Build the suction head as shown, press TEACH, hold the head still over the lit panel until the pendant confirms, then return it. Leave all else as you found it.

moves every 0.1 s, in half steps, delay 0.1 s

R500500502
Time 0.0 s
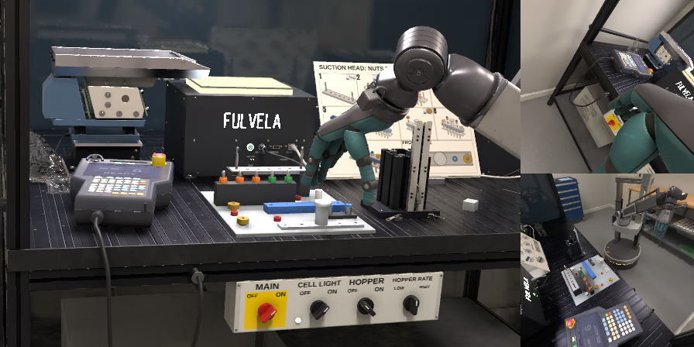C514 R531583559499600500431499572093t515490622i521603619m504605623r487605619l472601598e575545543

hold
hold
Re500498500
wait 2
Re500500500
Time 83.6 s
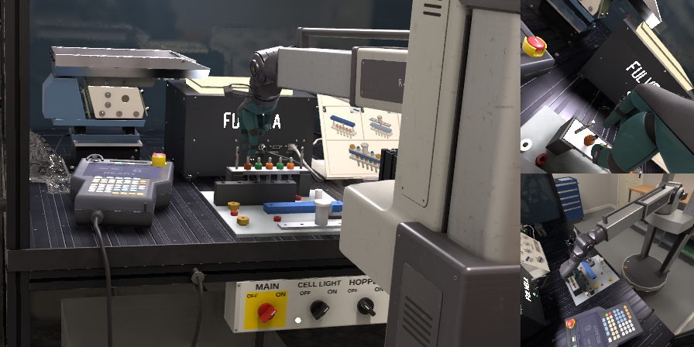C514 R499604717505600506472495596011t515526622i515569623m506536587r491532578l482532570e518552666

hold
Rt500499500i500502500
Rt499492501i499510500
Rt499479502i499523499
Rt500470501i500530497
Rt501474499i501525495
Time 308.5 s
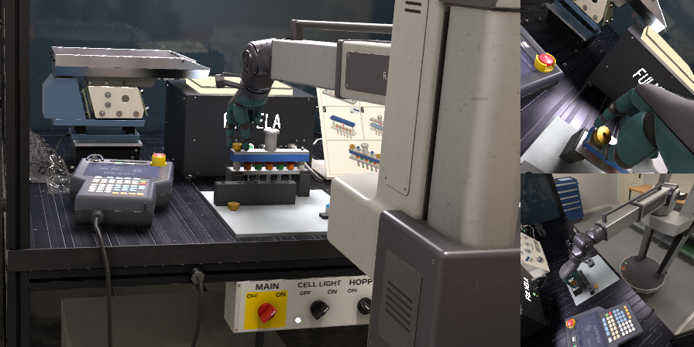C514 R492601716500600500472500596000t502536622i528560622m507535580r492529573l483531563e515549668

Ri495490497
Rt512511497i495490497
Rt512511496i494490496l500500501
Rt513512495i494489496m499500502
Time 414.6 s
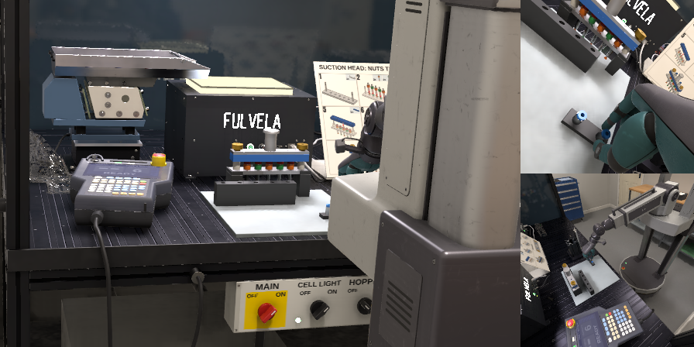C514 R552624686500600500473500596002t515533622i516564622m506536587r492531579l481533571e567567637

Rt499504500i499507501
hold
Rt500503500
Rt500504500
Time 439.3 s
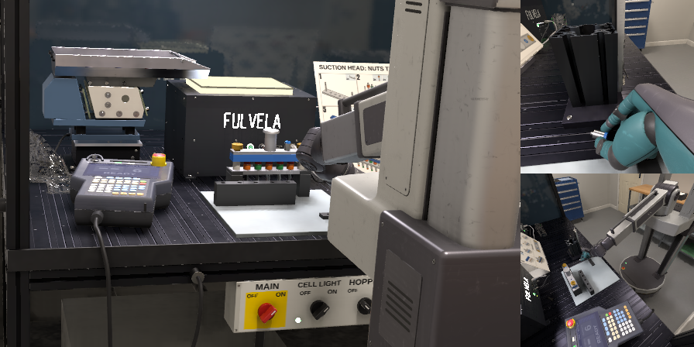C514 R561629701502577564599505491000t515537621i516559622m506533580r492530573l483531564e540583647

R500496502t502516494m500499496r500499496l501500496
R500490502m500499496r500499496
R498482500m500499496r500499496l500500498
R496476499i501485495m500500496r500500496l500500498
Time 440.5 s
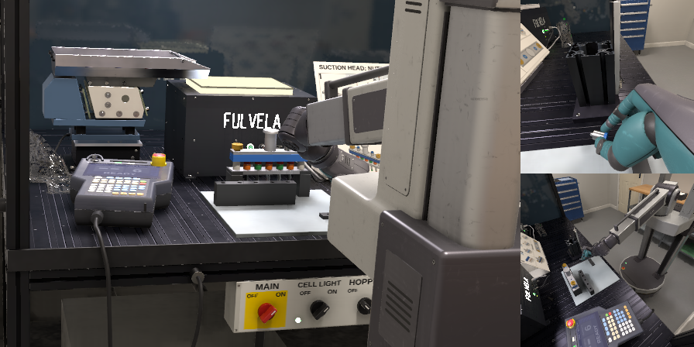C514 R551619698502577564599505491000t515537621i516559622m507533570r492528564l483531557e532574644

hold
R497478504
R495458505498498500500
R489454506493492493500
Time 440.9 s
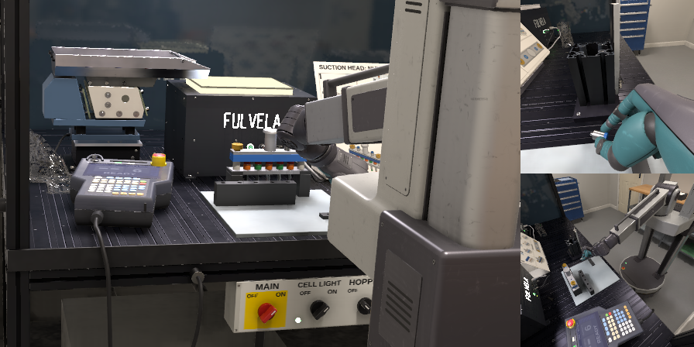C514 R551617698502577564599505491000t516537621i516559622m507533570r492528564l483531557e532573644

R482462509489484486500
R477470514485480481500
R477476514484476479500
R475478515482474478500
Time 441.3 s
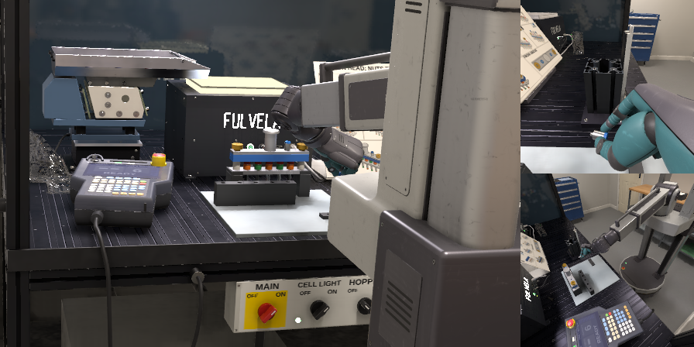C514 R547609699503581559600496500000t516537621i516559622m507533570r492528564l483531557e528566645

R473480515482476478500t502515494
R471482515482476478500
R471482515484476477500
R471480515484474479500
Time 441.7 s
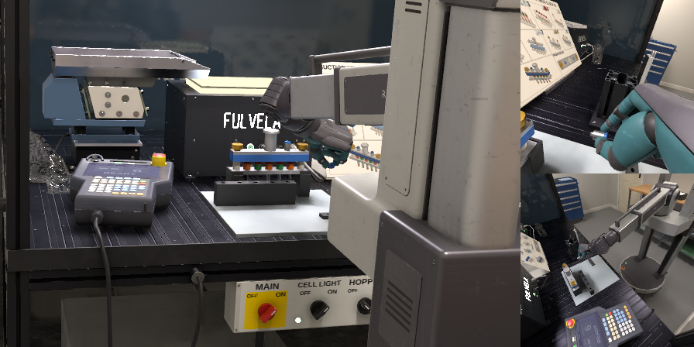C514 R541605702508587548596481520000t515537621i516559622m507533570r492528564l483531557e523563648

R471480515484474479500
R471480515482476478500
R469482514482476478500
R471482515484474479500
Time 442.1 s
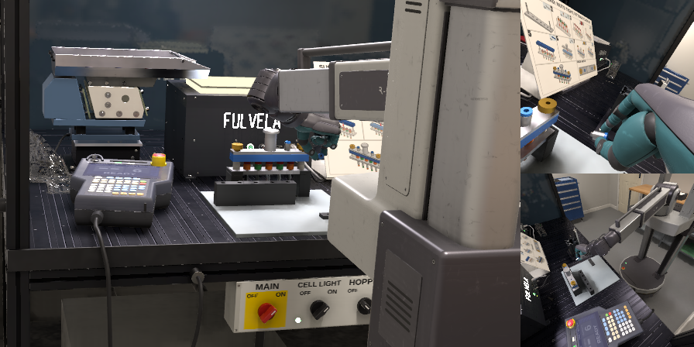C514 R535601704515591539586469540000t515537621i516559622m507533570r492528564l483531557e517560649

R471482515484474479500
R471482515482476478500
R471482515482476478500
R471482515484476479500
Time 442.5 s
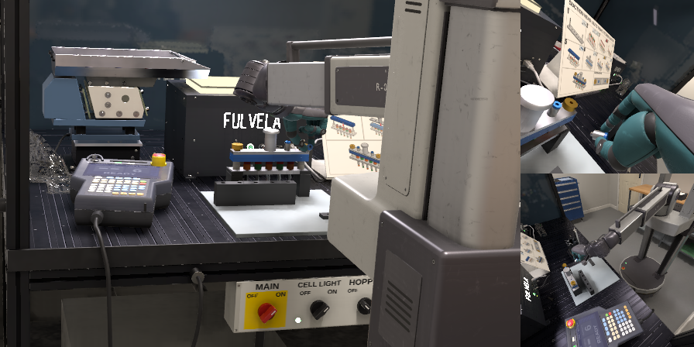C514 R529597707524592530571462559000t515537621i516559622m507533570r492528564l483531557e512558652

R471482515484476479500
R471482515482474478500
R469482514482474478500
R469482514484476479500
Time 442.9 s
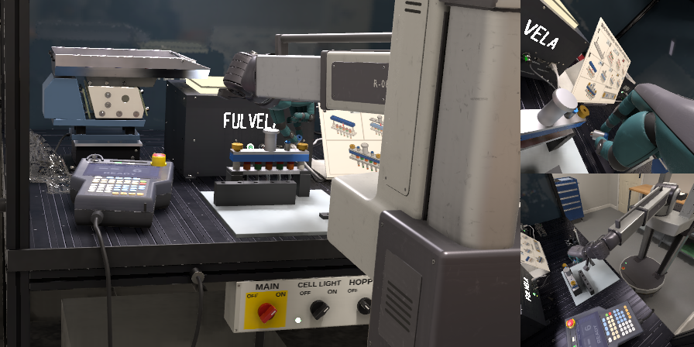C514 R523593709534591523552461576000t515537621i516559622m507533570r492528564l483531557e507555654

R471484513484476479500
R471484513482476478500
R471484513482476478500
R471482515482474478500
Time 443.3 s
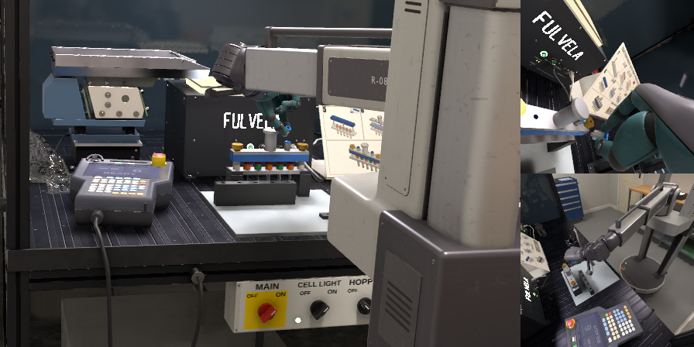C514 R516589712546587519531464588000t515537621i516559622m507533570r492528564l483531557e501552656

R471482513484474479500
R471484513484476479500
R471488511482476478500
R473490511482476478500
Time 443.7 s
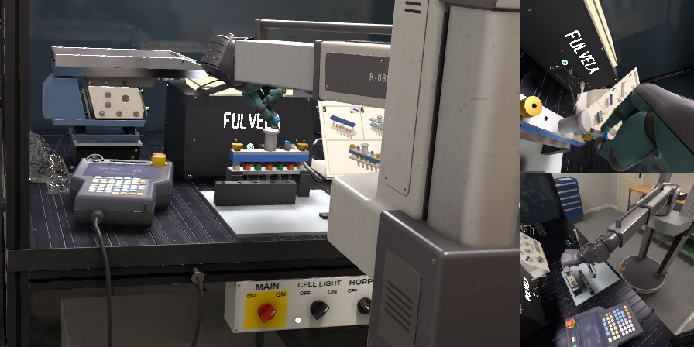C514 R510586714556581518509473596000t515537621i516559622m507533570r492528564l483531557e496549658

R477492512481474480500
R480496510481474480500
R480500508484476479500
R478506508484478479500
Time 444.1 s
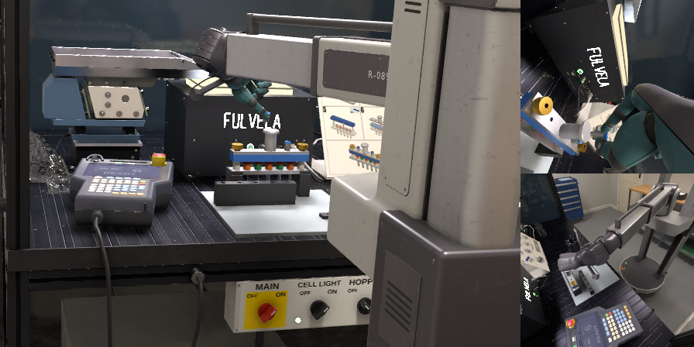C514 R505584716566573518488486598000t515537621i516559622m507533570r492528564l483531557e492546660

R478514510485480483500
R480540510492486490500
R482564509
R491562506t503514495
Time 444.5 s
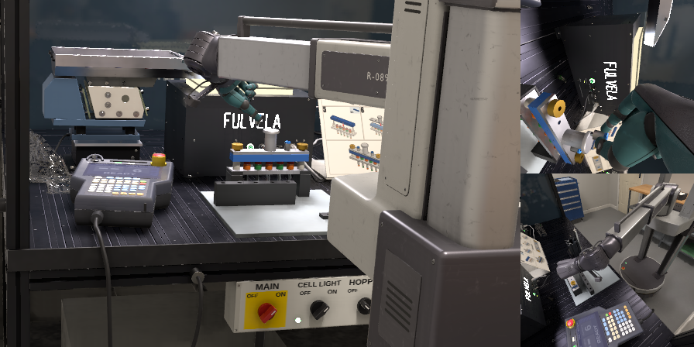C514 R500588718572566521473498596000t515537621i516559622m507533570r492528564l483531557e488550662

R497542504
R504522501
hold
R502500500
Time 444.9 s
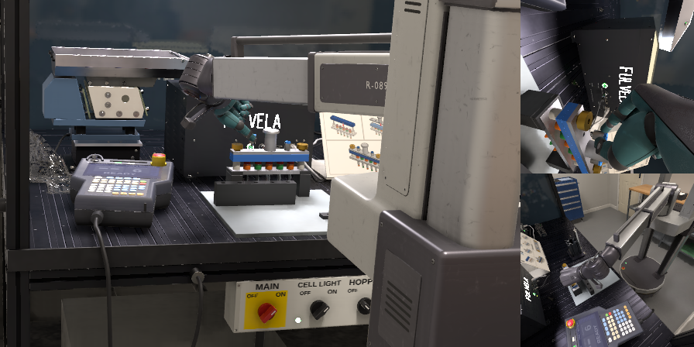C514 R498597719572566522473498596000t516536621i516559621m507533570r492528564l483531557e487558662

hold
R502500500498500500500
R502500498496500501500
R502502498493500503500
R502504498494500501500
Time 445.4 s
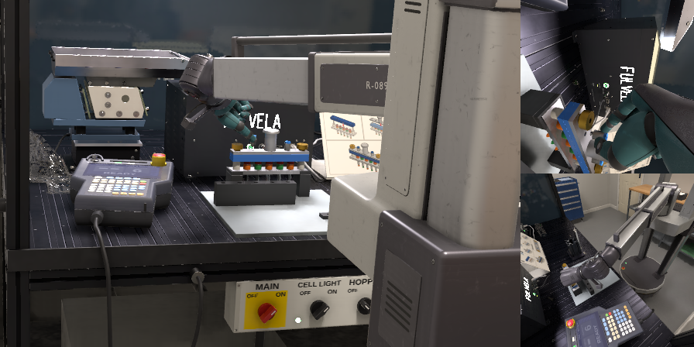C514 R498598718572566521473499596000t516536621i516559621m507533570r492528564l483531557e487558662

R502504500
R502506500
R502508500
R502508502
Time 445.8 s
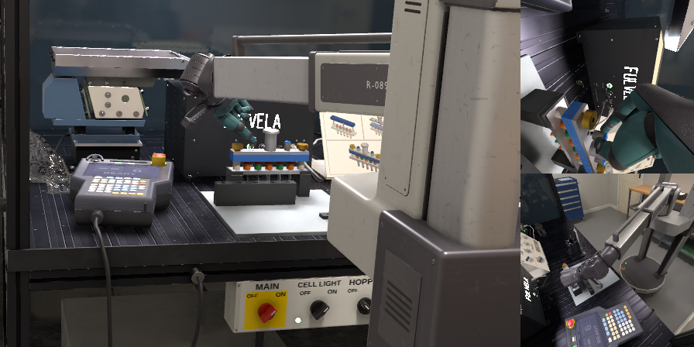C514 R498599718572567519473502596000t516536621i516559621m507533570r492528564l483531557e487558663

R502508502
hold
hold
hold
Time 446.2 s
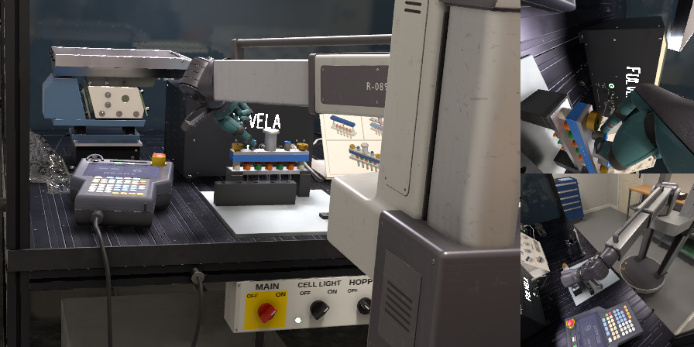C514 R498600718572567519473502596000t516536621i516558621m507533570r492528564l483531557e487559663

R502502500
R502504500
R502504500
R502506502t501514495
R502508502
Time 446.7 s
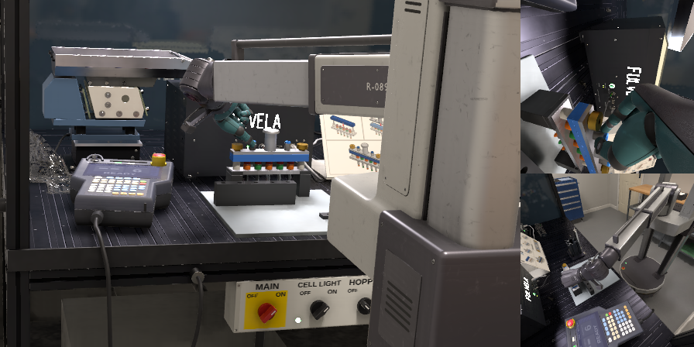C514 R498601718572567519473502596000t515536621i516558621m507533570r492528564l483531557e487560663

R502508502
R504510503t503514494i502487496
R504510503
R504510503t505515494i502489496
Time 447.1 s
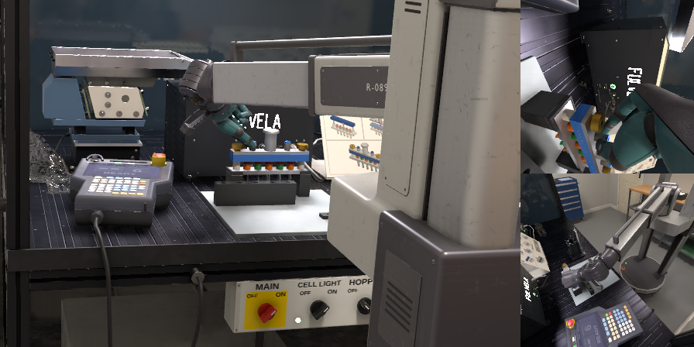C514 R498602718572567519473502596000t513536621i517557621m507533570r492528564l483531557e487561663

R506508503
Rt501513496i502488495
hold
hold
R506496503t501510497i502490497
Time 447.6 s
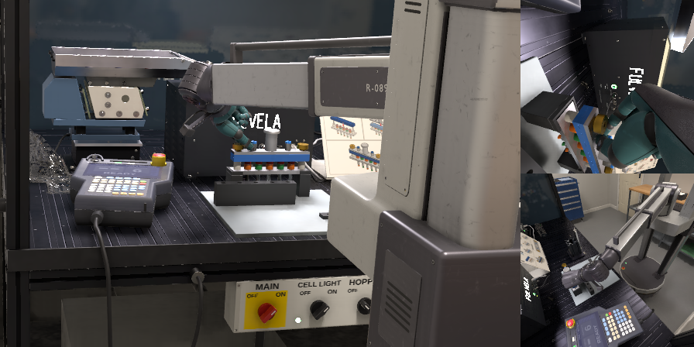C514 R498602718572567519473502596000t516541620i517553620m507533570r492528564l483531557e487561663

R506490503t500508497i501494498m500500501r499501499
R506492503500500500500t499503499i500498500m500500504r499501502l500501504
Rt497494500i498508501m500501511r499501506l500500505
Rt498488501i498513502m500503511r499502512l500501509
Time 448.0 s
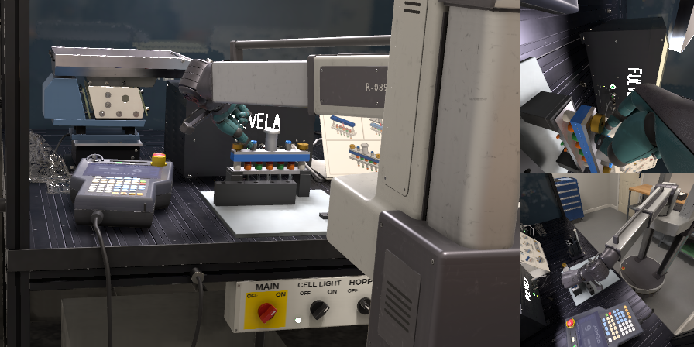C514 R498601718571567519473502596000t518541621i517553620m507533571r492529565l483531557e487560663

Rt498487501i498514502m500503509l500501507
Rt498490501i498510501m499503507r500502506l500501505
Rt499496500i499503500r500501503l499501506
Rt500499500
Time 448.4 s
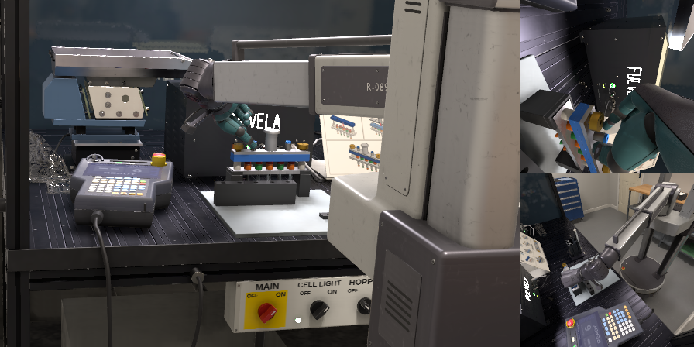C514 R499601718571567519473502596008t515529622i515567623m507536584r491531577l483532566e487560663

Ri500499500
hold
hold
hold
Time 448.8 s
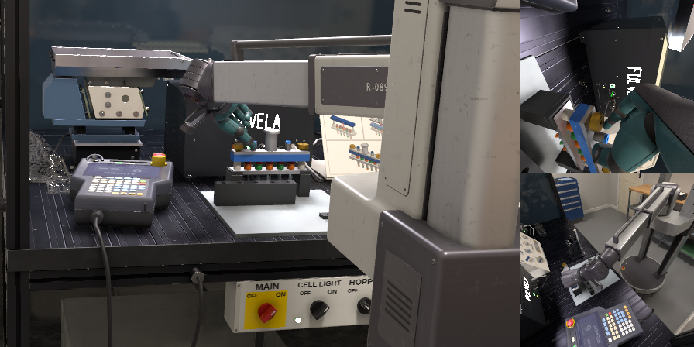C514 R498601718572567519473502596009t515528622i515567623m506537586r491531579l482532570e487560663

Rr500500499
R502496502
R504482503
R504466501
R502464500
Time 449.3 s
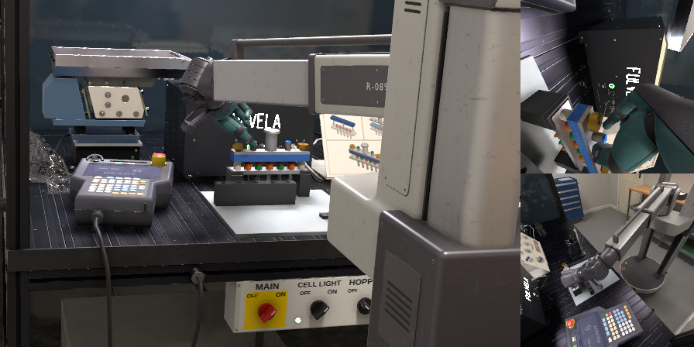C514 R498600718572567519473502596009t515528622i515567623m506537586r491531578l482532570e487559663

R500470500
R502482502
hold
hold
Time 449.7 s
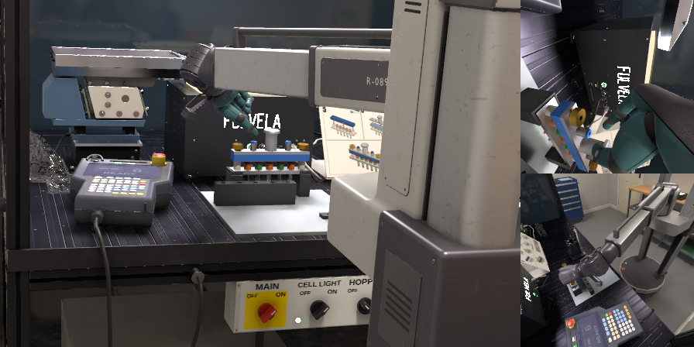C514 R498593718571567519473502596009t515528622i515567623m506537586r491531578l482532570e487553663

R502500500
Ri500501500
Rt514507501i500508500m500502506r500500501
Rt537523494i500538495m498522527r499506514l500501505
Rt549541480i507559482m497572534r494546539l492521526
Rt537554464i509559471m497597512r492585530l481557530
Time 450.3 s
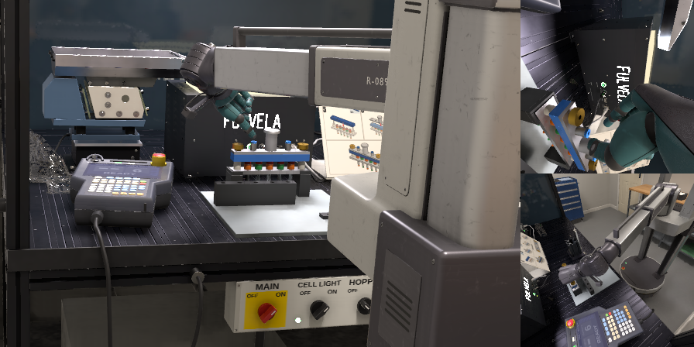C514 R499593718572567519473502596011t531534622i515579623m506541596r491532582l482532571e487553663

Rt508558455i509537474m500587484r493595502l480580507
Rt499544463i507516484m502548476l484564488
Rt498520479i503503497m502511492l495526488
Rt495502499i499490510m501494505r500509492l498507494
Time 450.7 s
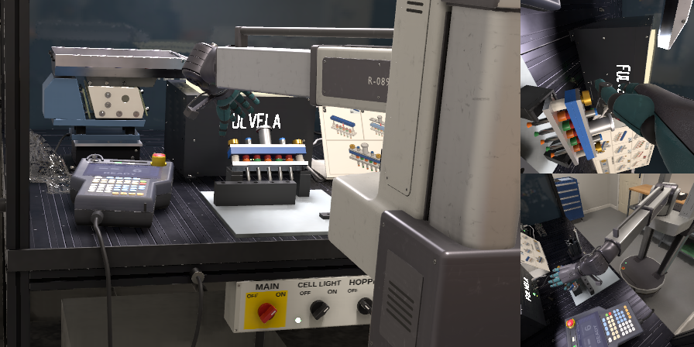C514 R499593718572567519473502596029t563597580i525638595m504644603r483629605l461608593e488553663

Rt495486509i492462526m499464520r501486510l500495504
Rt486473512i491433526m500419510r503438518l505469514
Rt476461506i495427514m501407484r506409498l515435504
Rt469459495i499451502m502432471r508418471l518431484
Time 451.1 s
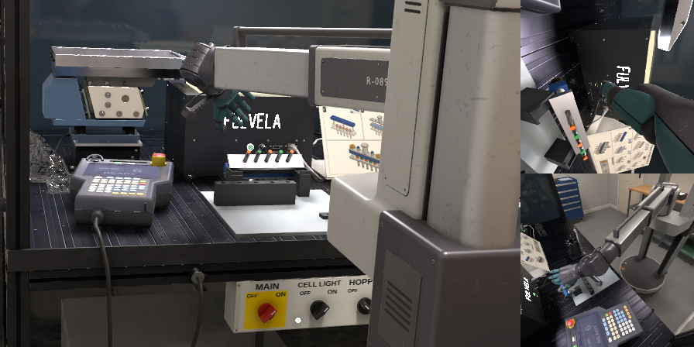C514 R499593718572567519473502596002t553588586i518603619m504607622r483616613l461605595e487553663

Rt477470492i501477497r503455466l511451471
Rt487483497i500495499r502483476l508480477
Rt494496495i500498499m501496492r501495489l505496492
R498500500500500502500t498498498i500497499m501497493r501498494l503499495
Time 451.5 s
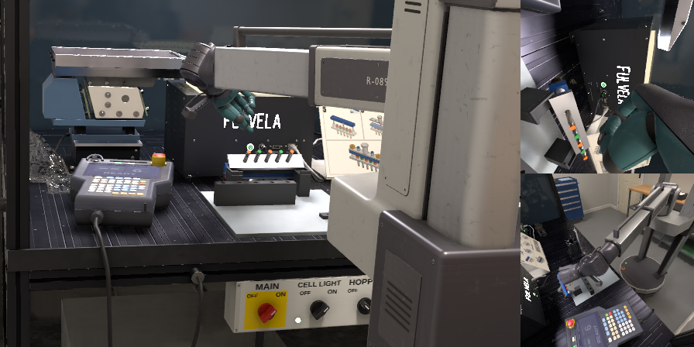C514 R499593718572567519473502596000t524547582i517555621m506539594r491534584l479534576e487553663

R484502487498500508500t498498498i500495499r500499497
R467506473495500515500l501499498
R449508459493500523500t499499500m500499498l500500499
R437508449492500529500l500500499
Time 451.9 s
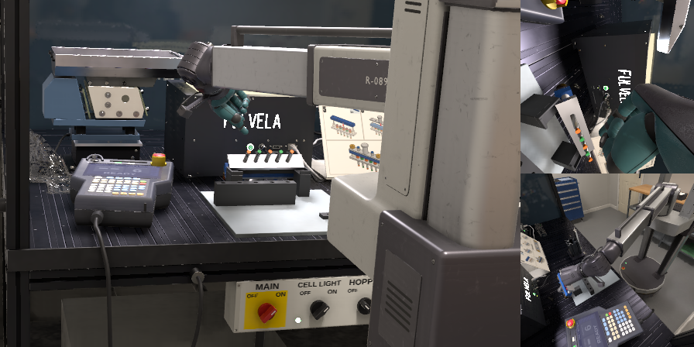C514 R495594715568571518473502596000t521545580i518551620m506537589r491531578l481532571e486552661

R429510444492500531500
R428512443492500533500
R428512441492500533500
R430512442490502533500
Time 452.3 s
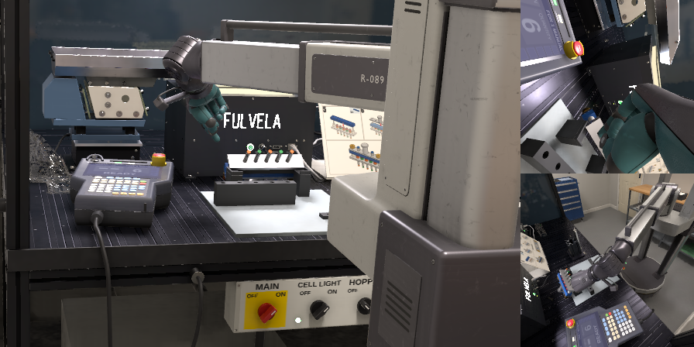C514 R479597703551585514472501596000t521545580i518550619m506537588r491531578l480532571e481550652

R428512441490500533500
R428512443492500533500
R428514443492500533500
R429514444489500535500
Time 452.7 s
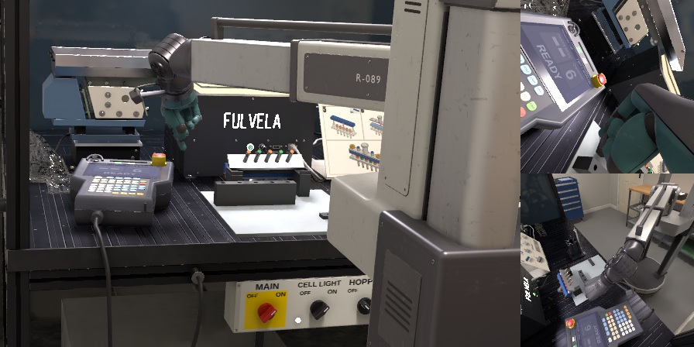C514 R463600690530595508473500596000t521545580i518550619m506537588r491531578l480532571e476549643

R431514444490500533500
R439512449492500529500
R452510462493500523500
R468506475495500517500
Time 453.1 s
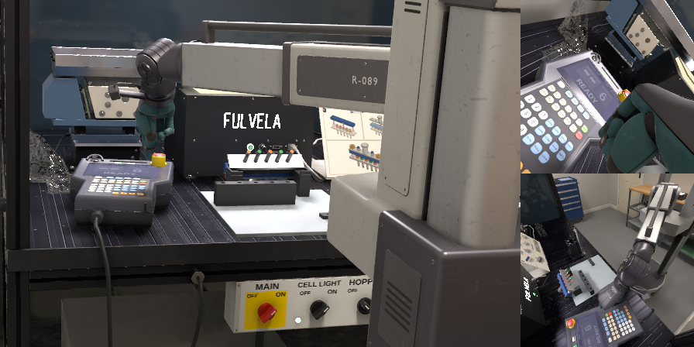C514 R447603678508600502473500596000t521545580i518550619m506537588r491531578l480532571e473550635

R486502489
R496500497
hold
hold
R502488502500494500500
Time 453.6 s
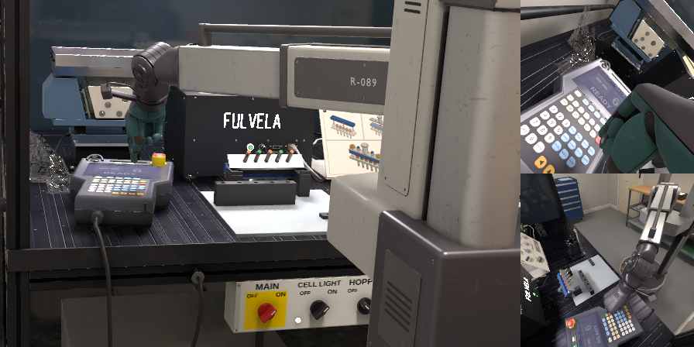C514 R442604675500600500473500596000t521545580i518550619m506537588r491531578l480532571e472551633

R502474502500486500500
R502460502500478500500
R504452501500472500500
R502444500500468502500
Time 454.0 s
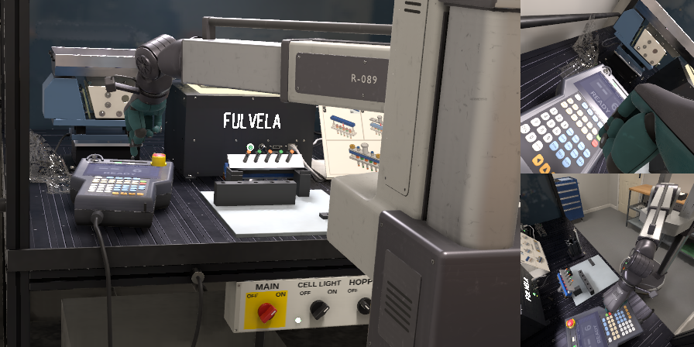C514 R442599675500600500464500593000t521545580i518550619m506537588r491531578l480532571e474547633

R502444500500468502500
R502446502500470500500
R502452502500472500500
R502464502498478502500
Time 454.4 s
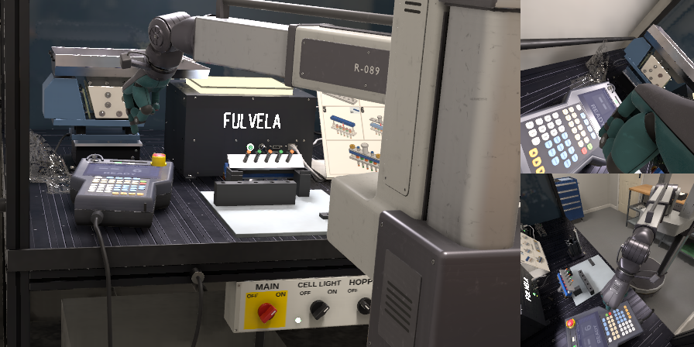C514 R442587675500600501444500583000t521545580i518550619m506537588r491531578l480532571e479537636

R502478500498486502500
R502488502500494500500
hold
hold
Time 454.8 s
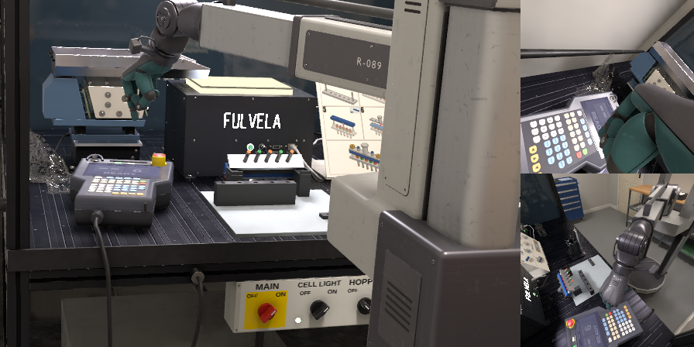C514 R442582675500600500435500576000t521545580i518550619m506537588r491531578l480532571e481532638

hold
Rt500500502i500503501
Rt498497516i498516504
Rt496479536i498529504
Rt494458538i498545499l501500500
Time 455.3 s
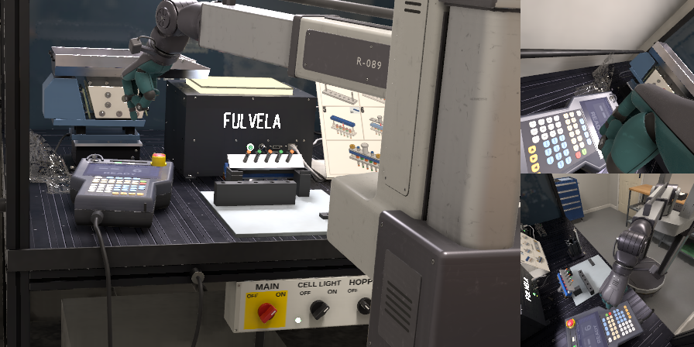C514 R442582675500600500435500576000t521544589i517559622m506537588r491531578l480532571e481532638

Rt495449525
Rl501500500
Ri500510497l501500500
hold
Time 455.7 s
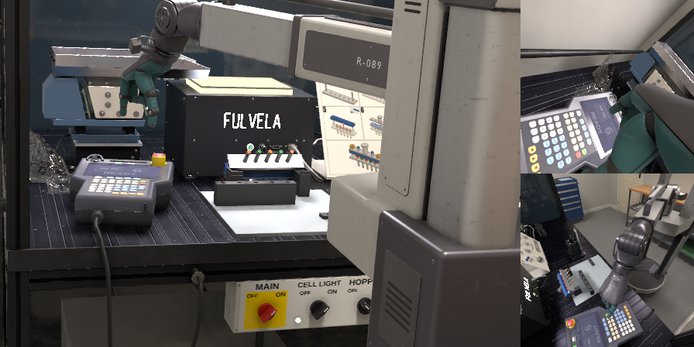C514 R442582675500600500435500576059t515494622i515599620m506536587r491531578l481532571e481532638

Rt500498500
B502498500
B506492500
B513483500
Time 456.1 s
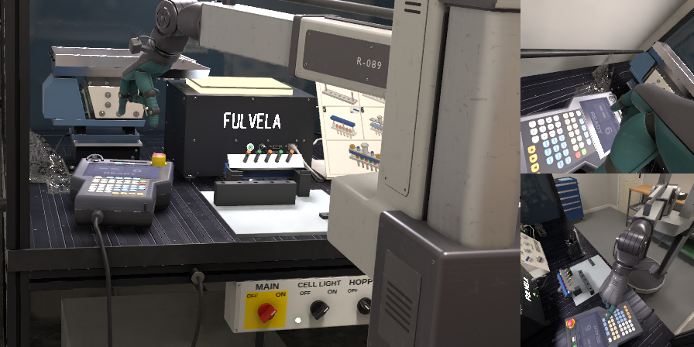C514 R443582675500600500435500576064t515490622i515603619m506536587r491531578l481532570e481532639

B521473501
B527465501
B532458501
B536453501
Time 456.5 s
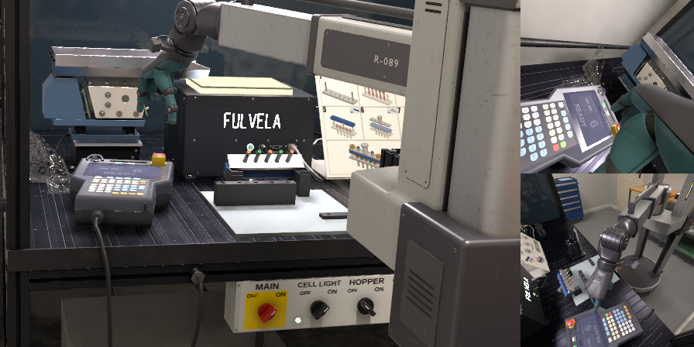C514 R452582688500600500435500576064t515490622i515603619m506536587r491531578l481532570e489532649

B539449501
B541447501
B542447501
B540448501
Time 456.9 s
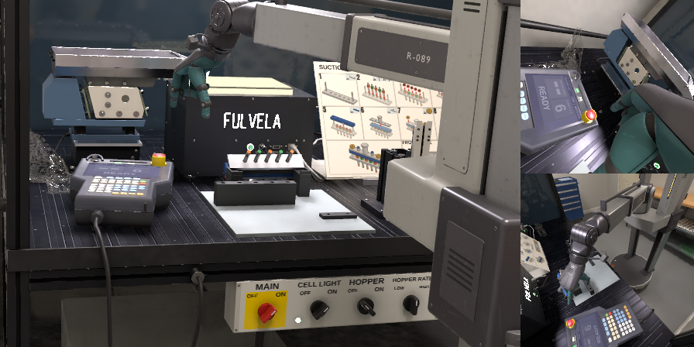C514 R467582709500600500435500576064t515490622i515603619m506536587r491531578l481532570e504532670

B537451501
B533457500
B529464500
B523471501
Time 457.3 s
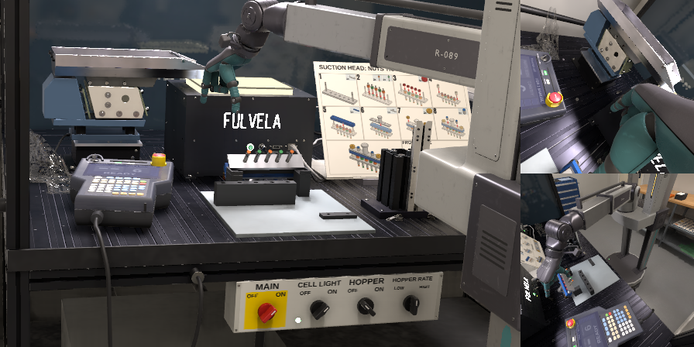C514 R482582729500600500434500576064t515490622i515603619m506536587r491531578l481532570e519532691

B515479501
B508489500
hold
hold
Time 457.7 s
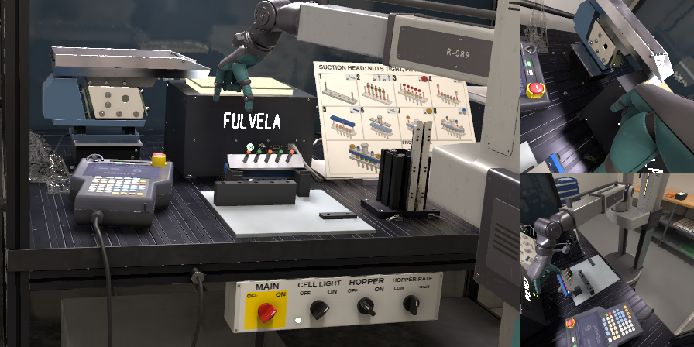C514 R487582737500600500434500575064t515490622i515603619m506536587r491531578l481532570e525532700

hold
hold
R504500503500498500500
R507504503500490500500t500504500i500497501
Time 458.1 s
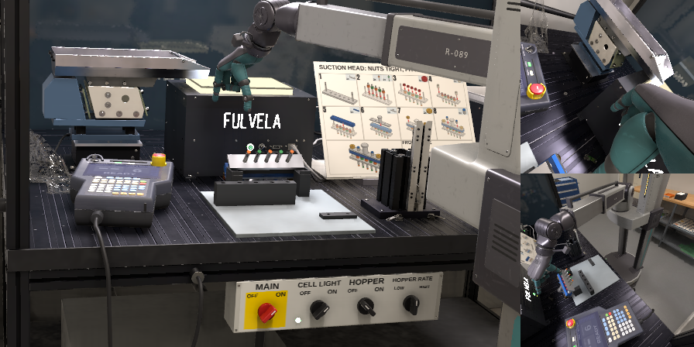C514 R487582736500600500434500575064t515490622i515603619m506536587r491531578l481532570e525532700

R511510504500482502500t500507500i500494502
R517516507498472502500t500510500i500491503
R521520508498464500500t500511500i500490503
R522522510498462500500t500511500i500489502
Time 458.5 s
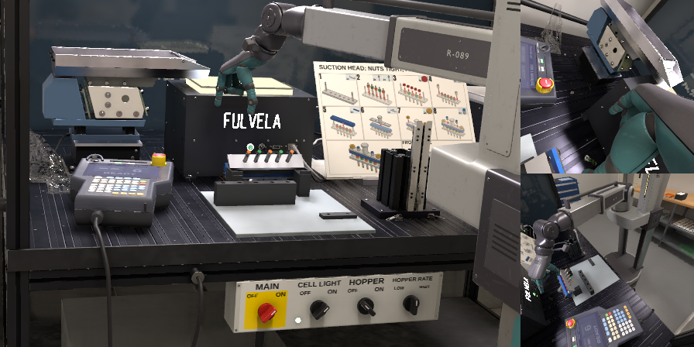C514 R489584737500600500423500564052t515499622i515596621m506536587r491531578l481532570e529534703

R522522510498462502500t500511500i500489502
R522520510498462502500t500510500i500489501
R523520509498462502500t500507500i500491501
R523520509498462502500t500506500
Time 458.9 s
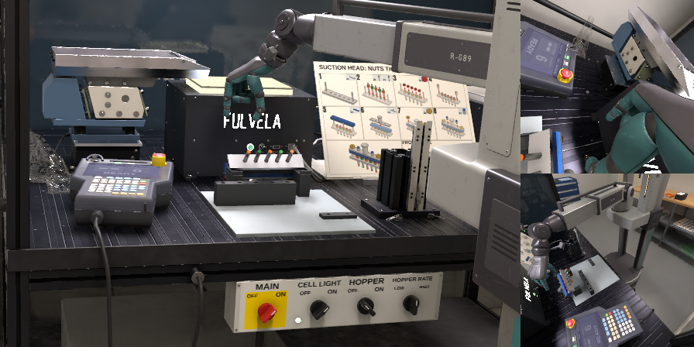C514 R493589739500600499408500540033t515511622i515582623m506536587r491531578l481532570e535538711

R521522508498460502500t500504500i500496500
R522522510498460502500t500505500i499500500
R522522510498462500500t500500499i500501500
R522520510498462500500t500501500i500500499
